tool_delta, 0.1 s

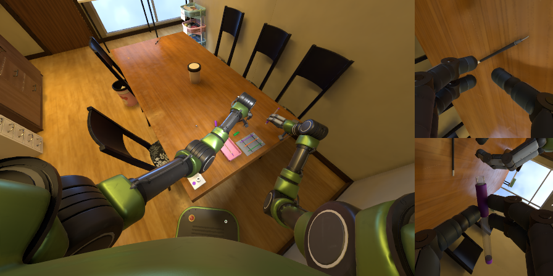R 359 602 514, -54 34 77, -56 -83 -3, 5, tips 0 -12 145, 12 11 146, -12 10 146. L 239 671 582, 51 75 42, -78 61 -14, 15, tips 0 17 145, 12 -15 147, -12 -15 147. Base. Camera 741, 0 84 54, 100 0 0

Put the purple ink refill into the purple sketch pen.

R500500500500500500495t500515493i500488495m500487494 L542494498492520542499t500501500i500500500m500499500
